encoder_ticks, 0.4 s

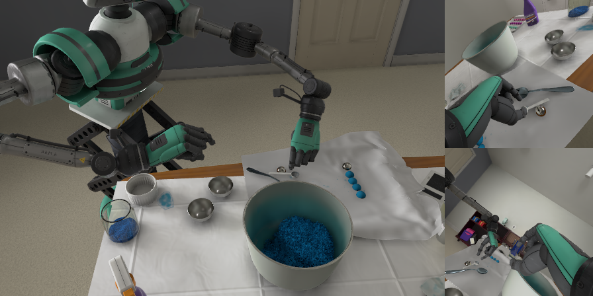R joints 60 104 -67 128 36 26 48, 468 -228 238, 53 58 -63, 44 45 78, 17, tips 15 24 125, 15 69 126, 6 44 74, -10 40 66, -21 39 60. L joints 86 14 -78 49 106 -66 -48, 619 -3 60, -14 -3 -99, -23 97 0, 8, tips 15 -30 125, 15 -63 125, 6 -44 75, -10 -40 66, -22 -39 60. Torso joints 188. Camera 805 -731 763, -38 65 -66, 89 46 -5
2733,3229,1286,3507,2453,2344,2595,17,15,24,125,15,69,126,6,44,74,-10,40,66,-21,39,60,3027,2211,1164,2607,3253,1300,1499,8,15,-30,125,15,-63,125,6,-44,75,-10,-40,66,-22,-39,60,188

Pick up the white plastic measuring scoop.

2723,3206,1292,3492,2428,2367,2602,17,15,24,124,14,70,125,6,43,75,-10,40,67,-21,40,60,3010,2208,1165,2600,3246,1314,1486,8,15,-30,125,15,-64,125,6,-43,75,-10,-40,66,-21,-39,60,188
